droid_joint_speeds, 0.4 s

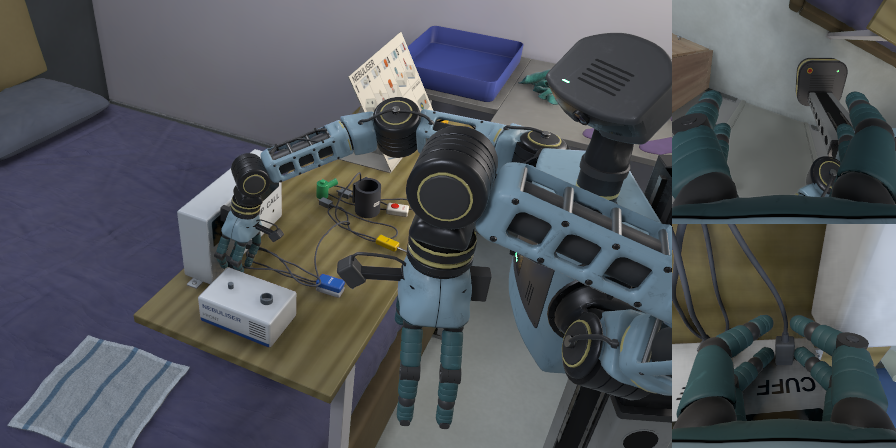R joints 92 28 -115 53 104 -63 -46, 645 -256 49, 17 3 -99, 36 93 9, 15, tips 19 -17 131, 19 13 130, -19 19 131, -19 -19 131. L joints 16 139 11 101 -36 104 -74, 322 350 436, 0 0 -100, 0 -100 0, 112, tips 19 66 131, 19 -66 131, -19 -66 131, -19 66 131. Torso joints 683. Base. Camera 404 812 932, 2 -81 -58, -100 -6 4

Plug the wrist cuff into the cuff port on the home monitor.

[0.02, 0.03, 0.00, 0.05, -0.01, 0.00, 0.02, 0.70, 0.000, 0.005, 0.000, 0.000, 0.014, 0.001, 0.000, 0.001, -0.001, 0.000, 0.001, 0.000, 0.01, -0.01, -0.01, 0.01, 0.00, 0.00, 0.00, 0.00, 0.000, 0.000, 0.000, 0.000, 0.000, 0.000, 0.000, 0.000, 0.000, 0.000, 0.000, 0.000, 0.000, 0.000, 0.000, 0.000]
